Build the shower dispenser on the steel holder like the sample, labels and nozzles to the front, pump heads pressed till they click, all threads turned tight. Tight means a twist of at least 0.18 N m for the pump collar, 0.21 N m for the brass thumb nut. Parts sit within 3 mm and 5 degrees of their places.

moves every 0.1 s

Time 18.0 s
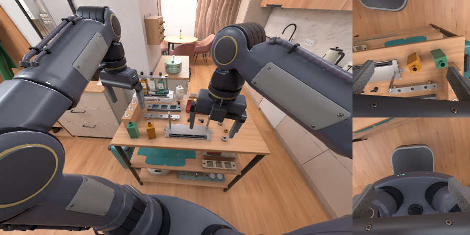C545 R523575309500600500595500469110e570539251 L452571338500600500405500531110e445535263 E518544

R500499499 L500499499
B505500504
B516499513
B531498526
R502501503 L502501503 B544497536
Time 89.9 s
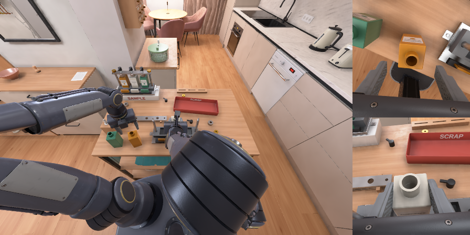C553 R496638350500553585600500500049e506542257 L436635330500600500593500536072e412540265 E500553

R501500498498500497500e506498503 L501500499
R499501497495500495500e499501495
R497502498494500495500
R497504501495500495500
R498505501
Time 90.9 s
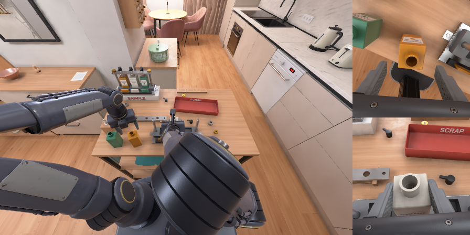C553 R494641350504558581600493500049e503544257 L436635330500600500593500536072e412540265 E500553

R506500494506500506500
R506501493506500506500
R504500496504500504500
hold
hold
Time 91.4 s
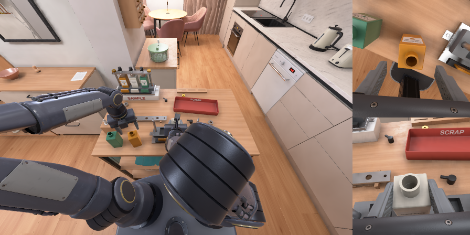C553 R496641349500553585600500500049e505543260 L436635330500600500593500536072e412540265 E500553

R501504498
R501510498
R501510498
R501508498500500500510
R501504498500500500507
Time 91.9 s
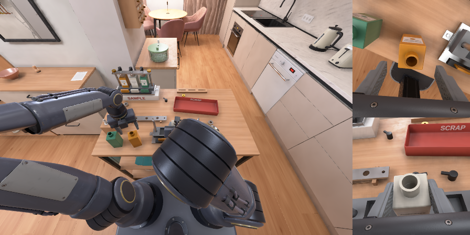C553 R496646348500553585600500500049e502545263 L436635330500600500593500536072e412540265 E500553

hold
hold
hold
hold
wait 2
R502487499500500501500 L501499499500491500500
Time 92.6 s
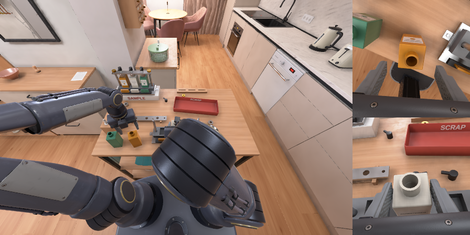C553 R496646348500553585600500500056e502545264 L436635330500600500593500536072e412540265 E500553

R501474500499500501500 L501500499500481500500
R497463504495497502500 L501499499500471500500
R495459510491493504500 L501499499500465500500
R500467514488491505500e515493479 L501499499500468500500
R505476516488489505500e490504483 L501499499500473500500
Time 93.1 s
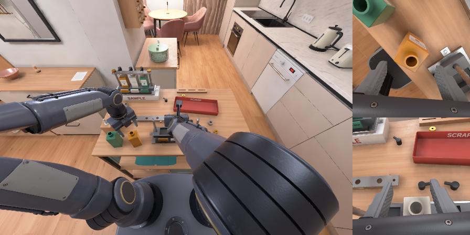C553 R495629353491563577600506507056e514538252 L435635330501600500563500578072e413539265 E500553

R506479516488488504500e490504498 L500499499500475500500
R515481515486489503500e507497514 L501499499500473500500
R537485513485491501500e520492524 L502499499500465500500
R554487510486492499500e523492525 L502499499500459501500
R561489504487494497500 L501499498500459501500
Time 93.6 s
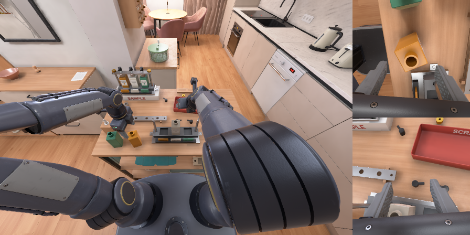C553 R509620361475579556596514524056e518537259 L436635330500600500508500600072e413539264 E500553

R562491498488497495500 L501499498500464500500
R563493493489500495500 L500499498500472500500
R562494490489501495500e513499514 L500499499500482500500
R561494487490502495500e510500514 L501499499500492500500
R561495484490503494500e511499512 L501499499500498500500
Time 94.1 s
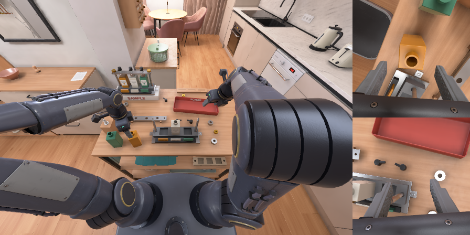C553 R543616357482591537597511522056e528535267 L436635329500600500464500593072e414539264 E500553

R560495481490503495500e513499512
R559495477490504495500e512500512
R560495473489505495500e512501511 L500499499
R556496471489506495500e512501511
R555496468489506495500e512501511
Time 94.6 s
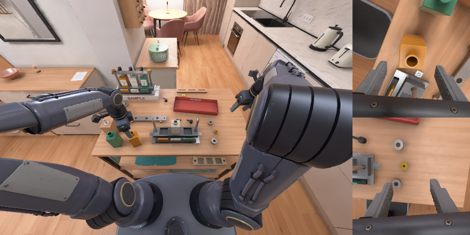C553 R576613344492598519599505513056e535535272 L436635329500600500464500593072e414539264 E500553

R553495466489507496500e513501511
R548496466490507497500e513501510
R540496469491506497500e511501509
R529497475493505498500e508502507
R518498482495503498500
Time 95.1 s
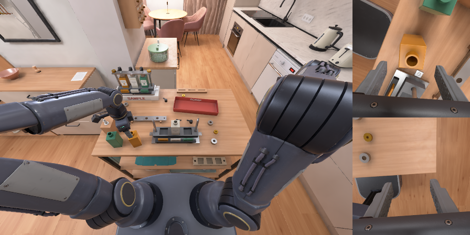C553 R599611327499600502600501501056e542535277 L435635329500600500464500593072e414539264 E500553

R508499491
R502499497
hold
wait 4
R499500499
hold
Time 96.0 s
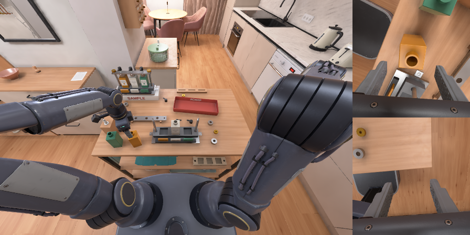C553 R601611325500600500600500500056e542535277 L435635329500600500464500593072e414539264 E500553

hold
L500512499
L500524499500501500500
L499531500e490508521
L499530500
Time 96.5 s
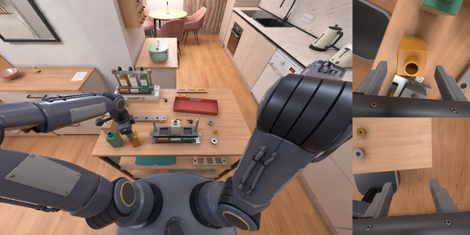C553 R601611325500600500600500500056e542535277 L435644330500600500465500594072e411541270 E500553

L500526499
L501519498
L500510499
L500502499
hold
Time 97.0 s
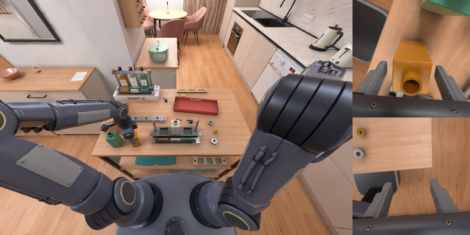C553 R601611325500600500600500500056e542535277 L435653330500600500465500594072e409543276 E500553

L500499499500500500473
hold
hold
hold
hold
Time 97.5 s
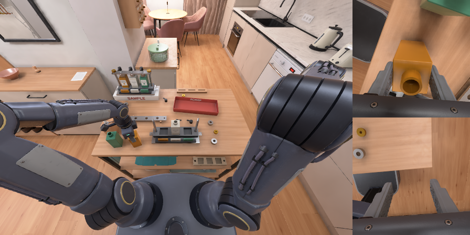C553 R601611325500600500600500500056e542535277 L435653330500600500465500594049e409543276 E500553

hold
hold
L500499499500500500495
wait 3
L503489500500495500500
L506478501500489500500
L512466503501478500500
L518457506501466500500
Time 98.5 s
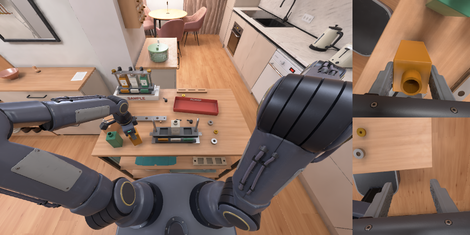C553 R601611325500600500600500500056e542535277 L438644330500600500448500586049e412541271 E500553

L523450508500458500500
L524448509500454500500
L524448509500452500500
L524452508500453500500
L524458509500453500500
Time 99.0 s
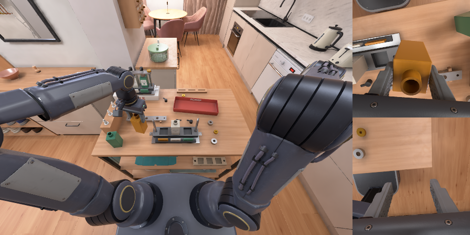C553 R601611325500600500600500500056e542535277 L451617335500600500402500517049e416539268 E500553

L524465509500452499500
L524475508500453499500
L524482508501453500500
L523490509501453500500
L524497509500453500500
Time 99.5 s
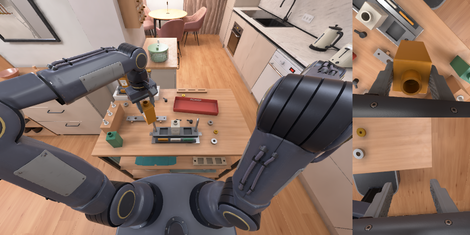C553 R601611325500600500600500500056e542535277 L464605341500600500426500433049e421539276 E500553

L524507508500452500500
L523518508500454500500
L519536506501462499500
L514552504501471499500e508507522
L507555502500483500500
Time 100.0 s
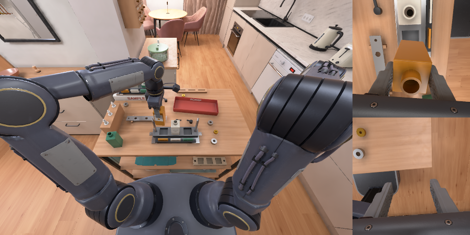C553 R601611325500600500600500500056e542535277 L475620345500600500492500400049e427541287 E500553

L502551500500492500500
L500539499
L500526498
L500513498500500500500
L500503499
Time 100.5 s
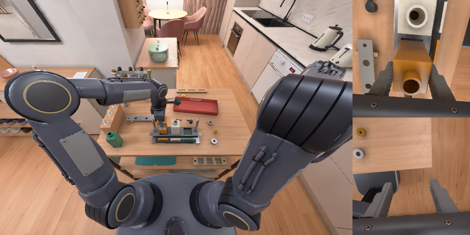C553 R601611325500600500600500500056e542535277 L476639345500600500500500400049e430544294 E500553

hold
hold
L499498499
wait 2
L498498499
hold
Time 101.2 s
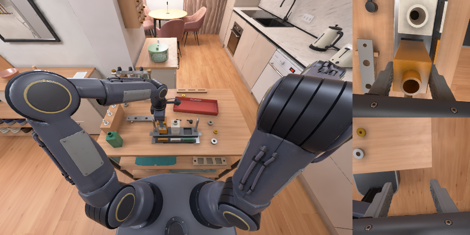C553 R601611325500600500600500500056e542535277 L476639345500600500499500400049e430544294 E500553

hold
hold
L502501499498499502500
L504502500495499505500
L504503502494500506500
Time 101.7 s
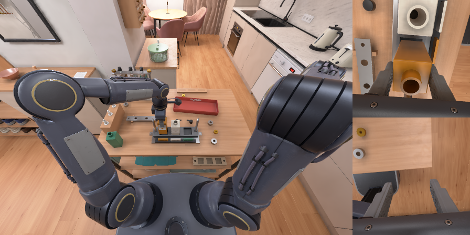C553 R601611325500600500600500500056e542535277 L477640346496600496500496400049e432545297 E500553

L503504502495500506500
L502505501
L500504500
L500502500
L501500501
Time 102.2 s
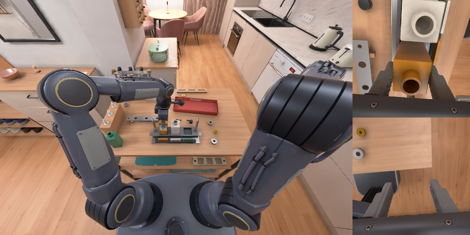C553 R601611325500600500600500500056e542535277 L478643347491599492501492400049e436547301 E500553

L501499500501500498500
L499499498503500496500
L496500495506500494500
L495501494506500494500
L497500495504500496500
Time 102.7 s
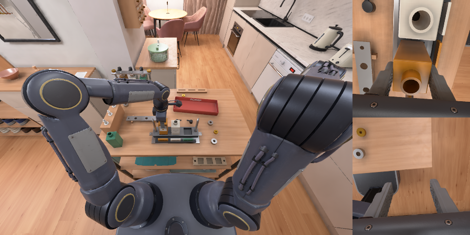C553 R601611325500600500600500500056e542535277 L477644346499600499500499400049e432545297 E500553

hold
L500499499
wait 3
L500499499
hold
hold
L500499499
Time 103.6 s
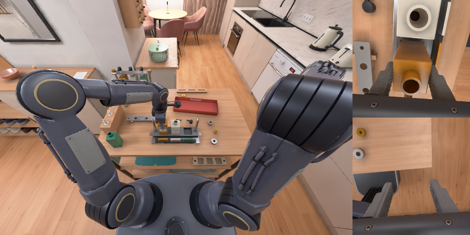C553 R601611325500600500600500500056e542535277 L477644346500600500500500400049e431545296 E500553

hold
hold
L500504499
L499509498
L499509498
L499507499500500500510
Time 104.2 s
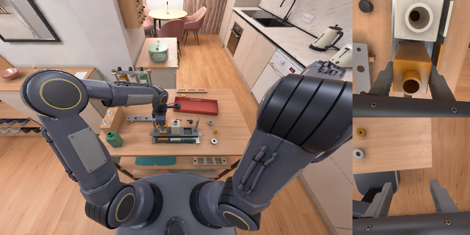C553 R601611325500600500600500500056e542535277 L477648345500600500500500400049e432546298 E500553

L499504499500500500507
hold
hold
hold
hold
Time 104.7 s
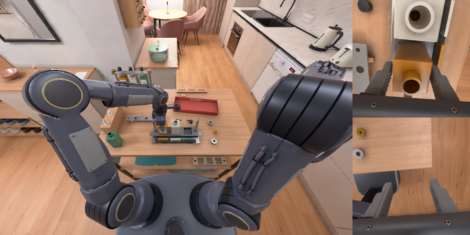C553 R601611325500600500600500500056e542535277 L477649345500600500500500400056e432546298 E500553

hold
hold
L500487499
L499475499501502500500
L493465497501509500500
L484462495500518500500
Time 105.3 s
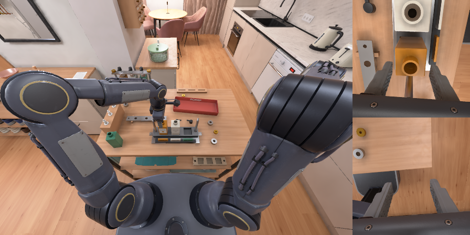C553 R601611325500600500600500500056e542535277 L475637345500600501491501400056e429543293 E500553

L474465493500530500500
L466469491500541500516e474495473
L463477489499545500500
L462484490499545500500
L463490490500546500500
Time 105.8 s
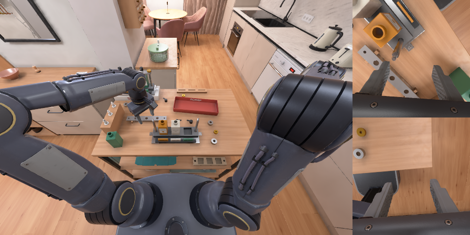C553 R601611325500600500600500500056e542535277 L456624340501600500424501435071e418540278 E500553

L463496490500546501500
L463501490500545501500
L463504490500546500500
L464506490500545500500
L463507490500545501500
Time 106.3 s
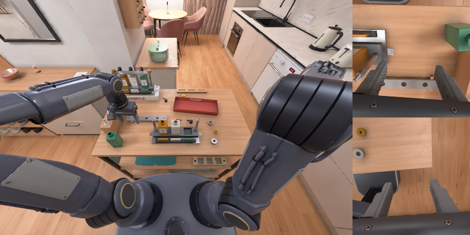C553 R601611325500600500600500500056e542535277 L436626336501600500401501516072e414539266 E500553

L463507490501546501500
L464507490500545500500
L463509490500546500500
L464510490500545501500
L466511491501542501500
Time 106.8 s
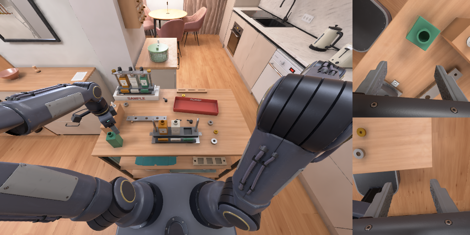C553 R601611325500600500600500500056e542535277 L416631331500600500447500585072e414538260 E500553

L470512492501537500500
L478510493500529500500
L484508494500521501500
L492504497500511501500
hold
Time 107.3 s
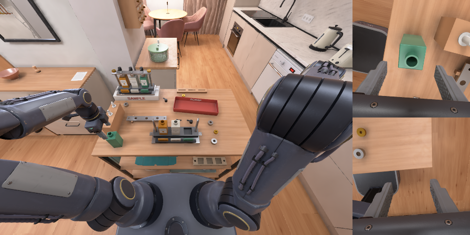C553 R601611325500600500600500500056e542535277 L406635328500600500483500599072e413539260 E500553

hold
hold
hold
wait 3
L500511499500501500500
L500524499500502500500
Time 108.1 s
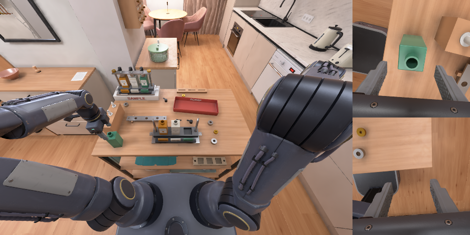C553 R601611325500600500600500500056e542535277 L407639329500600500484500599072e412539261 E500553

L500530500500502500500
L500530500
L500525499
L500519499
L500510499
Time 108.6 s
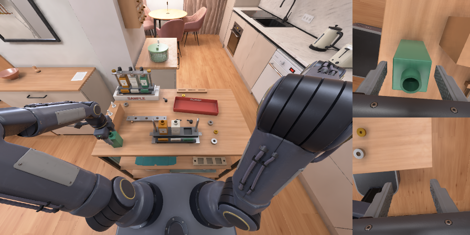C553 R601611325500600500600500500056e542535277 L407653329500600500485500599072e408542269 E500553

hold
hold
L501499499501500500473
hold
L500499499
hold
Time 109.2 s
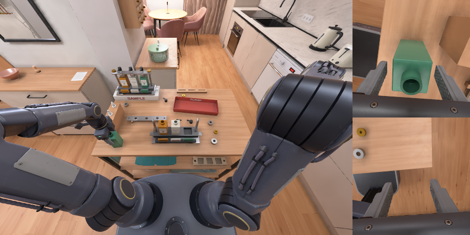C553 R601611325500600500600500500056e542535277 L407653329500600501485499599072e408542269 E500553

hold
hold
hold
hold
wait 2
L506492496500496500500
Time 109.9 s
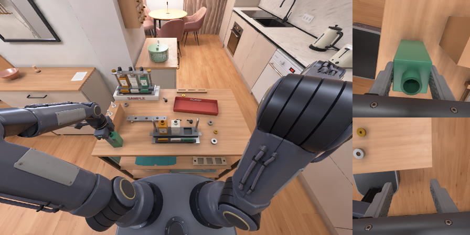C553 R601611325500600500600500500056e542535277 L407653329500600500484500599049e408542269 E500553

L513485493499491500500
L527480490500481500500
L539478487500472500500
L550475485500464500500
L554476485500460500500
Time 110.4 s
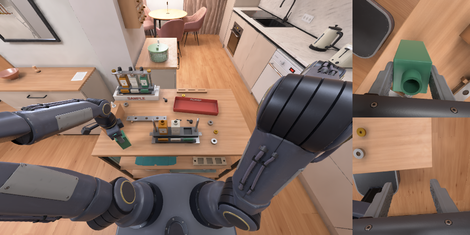C553 R601611325500600500600500500056e542535277 L426641322500600500440500580049e414538260 E500553

L557476488500457500500
L558476491500456500500
L558477495500456499500
L557477499500455499500
L556477504500456499500
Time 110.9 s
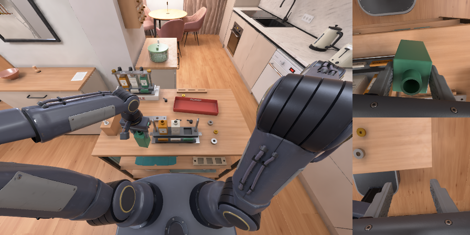C553 R601611325500600500600500500056e542535277 L457629320499600500400499510049e416537260 E500553

L556476507500456499500
L557476511500455499500e509505541
L557476515500454499500
L556477520501453499500
L554479523501454500500
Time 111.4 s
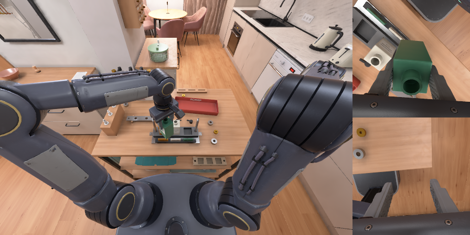C553 R601611325500600500600500500056e542535277 L487617328500600500427500432049e424540281 E500553

L553485527500454500500
L553493530500454499500
L545511528501461499500
L536530525501468500500
L524543519501477500500
